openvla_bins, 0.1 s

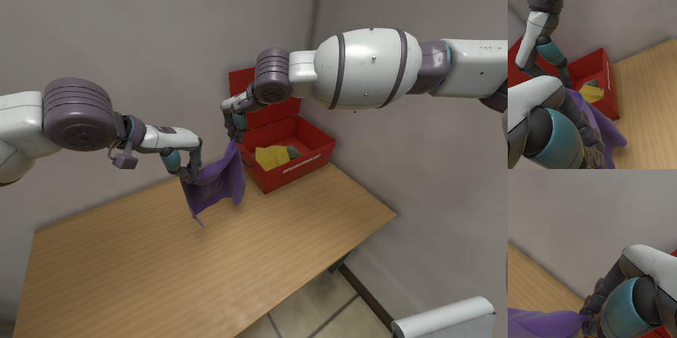R -55 -105 629, -4 67 74, -63 -59 50, 0, tips 21 50 153, 32 64 155, 6 55 151. L -162 15 507, 3 68 73, -65 57 -51, 0, tips 21 -49 153, 30 -62 155, 5 -59 154. Base. Head -12 45. Camera 1545, 0 -71 -71

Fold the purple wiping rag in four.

113 124 126 129 126 127 0 128 128 128 128 128 128 128 128 128 114 127 124 127 126 126 0 128 128 128 128 128 128 128 128 128 128 128 128 128 128
